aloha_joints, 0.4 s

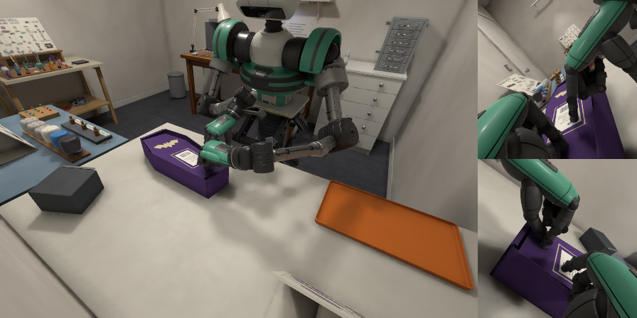R joints 38 6 -59 114 -21 -102 61, 464 44 840, 25 -4 -97, 96 -15 25, 74, tips 15 -12 123, 16 109 122, 6 44 74, -10 41 66, -21 39 59. L joints 49 33 -32 81 106 -73 -71, 548 84 861, 6 -50 -87, -1 87 -50, 0, tips 9 -48 120, 18 -44 123, 7 -44 64, -10 -42 57, -22 -42 52. Torso joints 197. Base. Camera 917 463 1272, -66 -47 -59, -59 80 3
[0.863, 0.581, -0.552, 1.418, 1.856, -1.281, -1.244, 0.00, 0.009, -0.048, 0.120, 0.018, -0.044, 0.123, 0.007, -0.044, 0.064, -0.010, -0.042, 0.057, -0.022, -0.042, 0.052, 0.668, 0.103, -1.038, 1.995, -0.369, -1.785, 1.061, 0.77, 0.015, -0.012, 0.123, 0.016, 0.109, 0.122, 0.006, 0.044, 0.074, -0.010, 0.041, 0.066, -0.021, 0.039, 0.059, 0.197, 0.000, 0.000, 0.000]

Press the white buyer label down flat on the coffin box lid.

[0.864, 0.577, -0.555, 1.412, 1.853, -1.280, -1.247, 0.00, 0.017, -0.051, 0.120, 0.019, -0.037, 0.120, 0.007, -0.045, 0.063, -0.011, -0.043, 0.057, -0.022, -0.041, 0.052, 0.684, 0.076, -1.026, 1.986, -0.352, -1.806, 1.039, 0.72, 0.015, -0.013, 0.123, 0.018, 0.099, 0.126, 0.006, 0.044, 0.074, -0.010, 0.041, 0.065, -0.022, 0.039, 0.059, 0.197, 0.000, 0.000, 0.000]
